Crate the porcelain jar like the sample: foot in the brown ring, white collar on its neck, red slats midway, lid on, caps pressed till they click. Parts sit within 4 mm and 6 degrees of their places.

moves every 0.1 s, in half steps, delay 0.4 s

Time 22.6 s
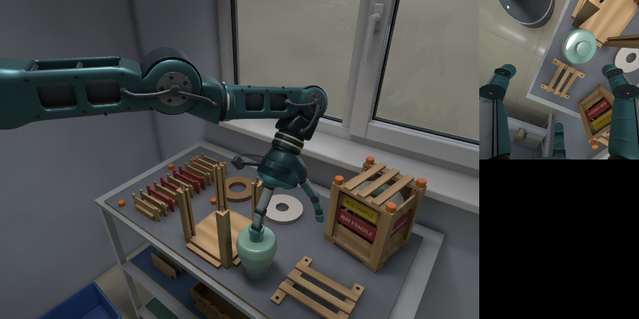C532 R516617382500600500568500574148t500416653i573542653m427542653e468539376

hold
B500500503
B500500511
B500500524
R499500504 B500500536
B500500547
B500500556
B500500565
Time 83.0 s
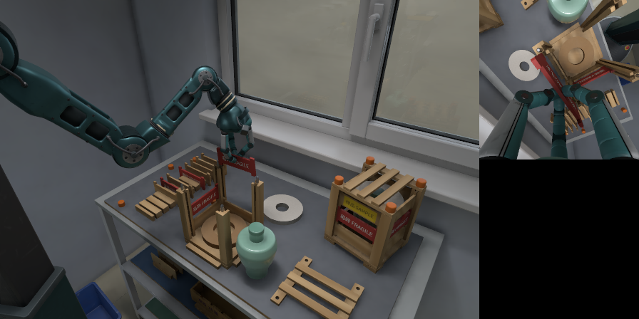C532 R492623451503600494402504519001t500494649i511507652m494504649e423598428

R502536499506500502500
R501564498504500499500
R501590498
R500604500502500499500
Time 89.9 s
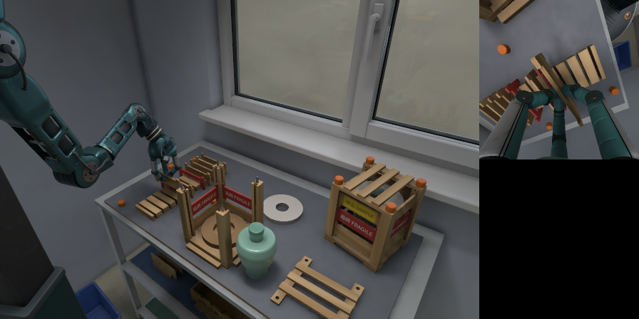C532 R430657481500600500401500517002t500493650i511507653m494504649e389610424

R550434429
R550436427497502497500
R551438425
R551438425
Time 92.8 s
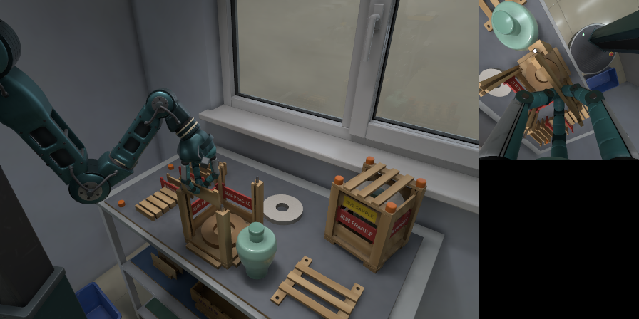C532 R467627421499600496402500519002t500493650i512507653m494504649e402611410

R500586500
R502588501
R502590501
R502588501
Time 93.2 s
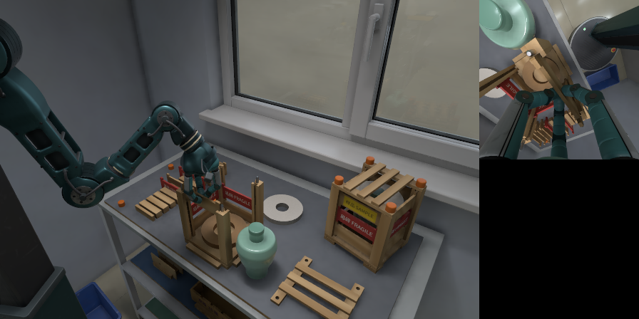C532 R468636421497600500402497519002t500493650i511507653m494504649e399612408

R500588500
R500584500
R499562502
R500536500t500511493i477487484m514492490
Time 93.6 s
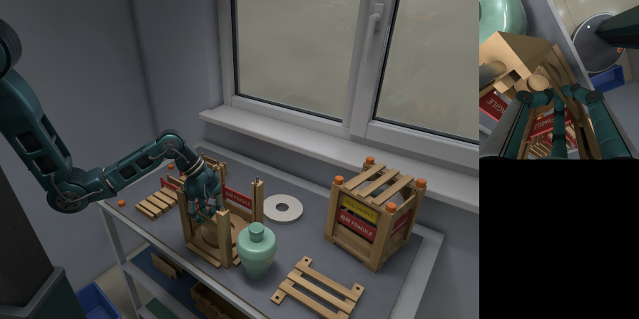C532 R468655421498600501402497519002t500493650i512507653m494504649e392613405

R500518500t500506496i483490489m508495494
R500510500t500495500i496498496m497502500
Rt500488502i505503499m490506503
R500502500t500487503i506503500m488507504
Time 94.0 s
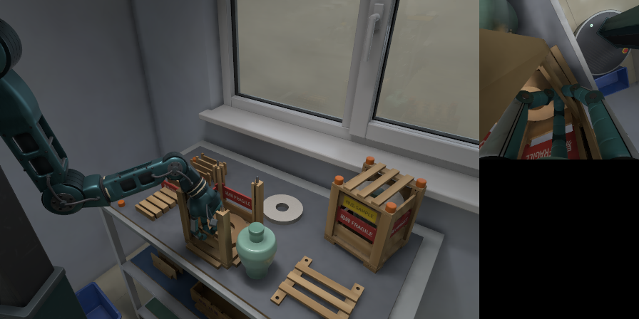C532 R468670421498600501402498519002t500493650i512507653m494504649e389613404

Rt500489503i506504501m489507504
R500500500t500496501i503502501m495503502
Rt500499500m499501500
Rt500501500
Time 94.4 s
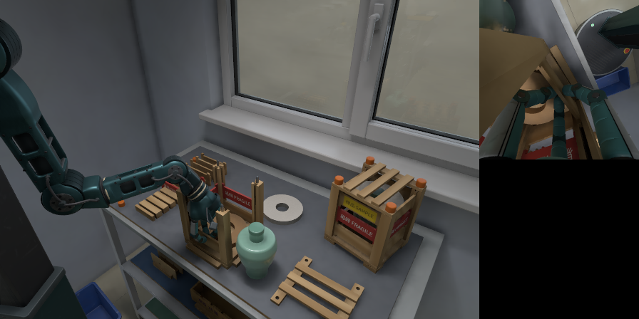C532 R468672421498600501402498519013t500485651i514508652m489507650e389614404

R500496500i499499499m502499499
R500472500t500505499i494497498m506497498
R500444500t500502500i498499500m502499500
R500418500t500504499i496498499m503498499
R502402507500496500500t500499500i502501501m499501501
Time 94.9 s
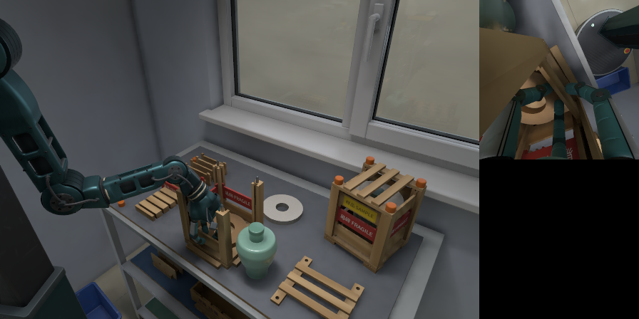C532 R468672421498600501402498519025t500479653i518510653m482510653e388614404

R506396531498484499500
R507398560498472499500
R500410585498464501500
R489424601498460501500
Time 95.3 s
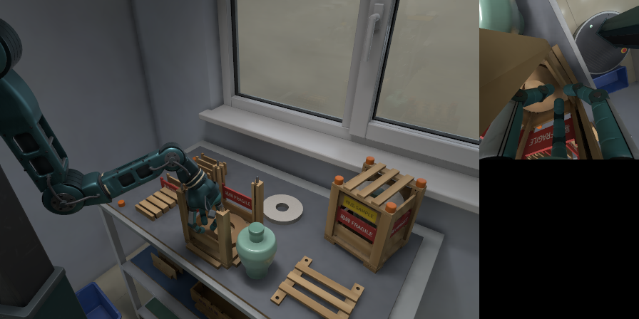C532 R468659421499600501402499519018t500482652i514508652m485509652e389613404

R474446611498460499500
R462466614501462498500
R457492617502464499500
R459510617502466501500
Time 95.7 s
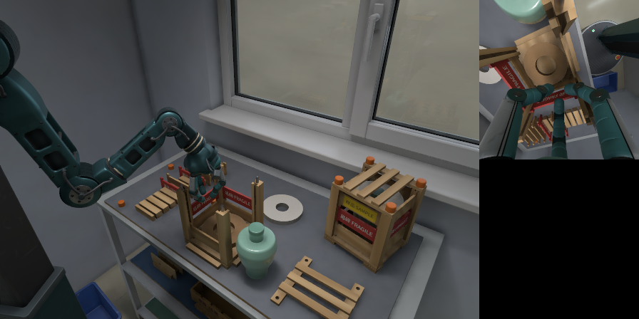C532 R468639434500600500400500498021t500481652i516509653m484509652e397612409

R466530617501468502500
R474540617501470502500
R479552615501472502500
R481558613501472502500
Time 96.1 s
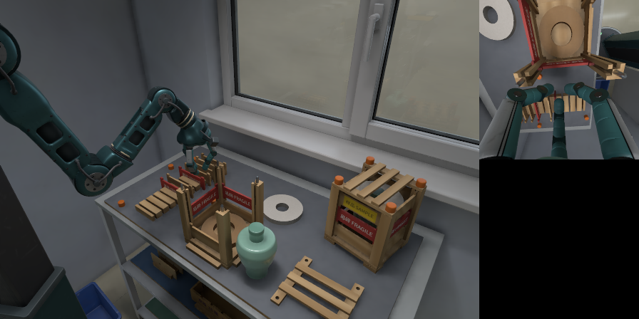C532 R460634461501600499405501469021t500481652i516509653m484509652e400610419

R482564611504472501500
R483566608504472501500
R485568600504472499500
R488568590502472499500
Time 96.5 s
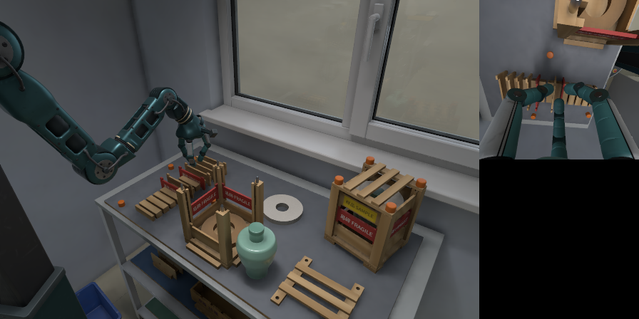C532 R455642482500600498412499452021t500481652i516509653m484509652e400608425

R489564574502476499500
R491556558502480499500
R495546540504484499500
R499534525502488499500
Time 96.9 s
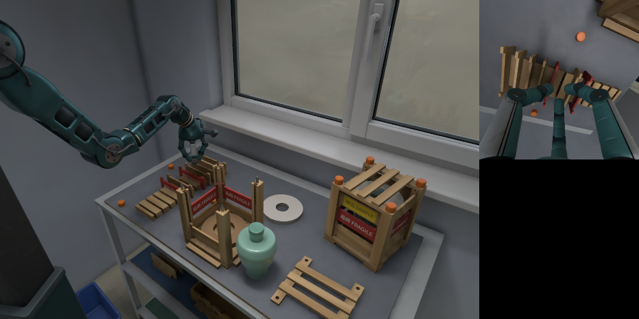C532 R451656504499600499424499435021t500481652i516509653m484509652e403603436

R501520511502494499500
hold
hold
hold
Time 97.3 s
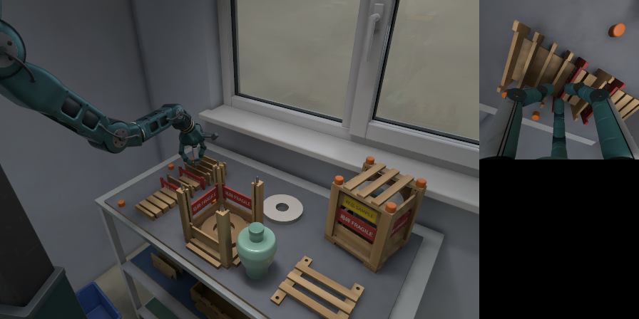C532 R449667516500600499435499424021t500481652i516509653m484509652e406596446

R500514500
R499528502
R499534502
R500534500t500503500i497498500m502499500
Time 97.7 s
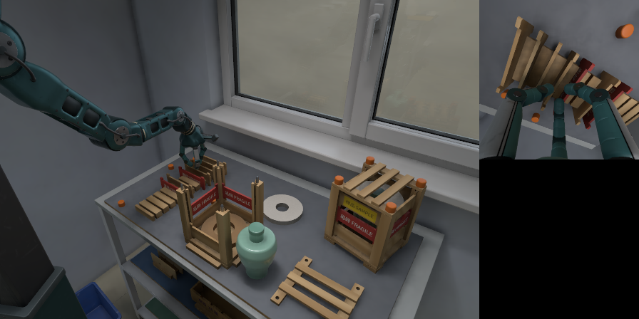C532 R450668516500600500435500424021t500481652i516509653m484509652e406596447

R500530500t500505500i495497500m504498500
R500524500t500505500m504497500
R500514500t500505500i495497500m505497500
Rt500505500i496498500m505497500
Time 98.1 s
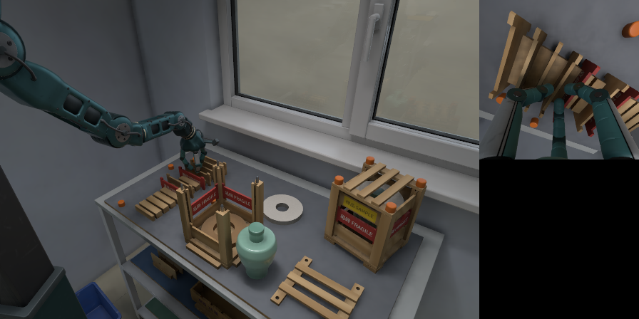C532 R449674516500600500435500424021t500481652i516509653m484509652e407595448

Rt500510495i487492492m513493492
Rt500520487i475486480m524486481
Rt500522485i475485479m524486479
Rt500521487i483490487m517490487
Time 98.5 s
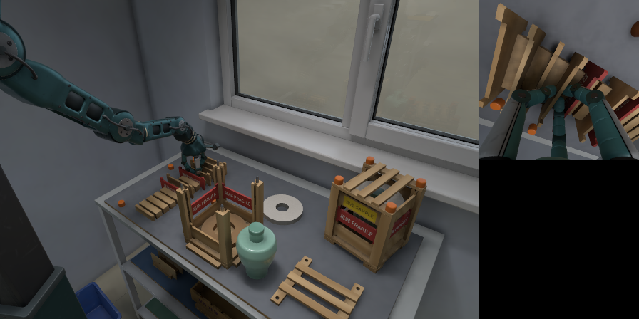C532 R450678516500600500435500424010t500486653i511507653m488507653e408592451

Rt500523485i481488485m519489485
Rt500525484i479487483m523486481
R500496500i475486478m524486479
R500474500i474485477m525486478
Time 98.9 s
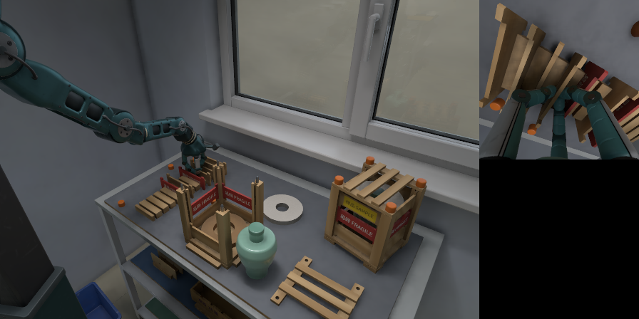C532 R450678516500600500435500424001t500487652i506503649m494503649e408592451

R503446497t500526483
R517424486500510500500
R531414472499522502500
R548416458499530502500
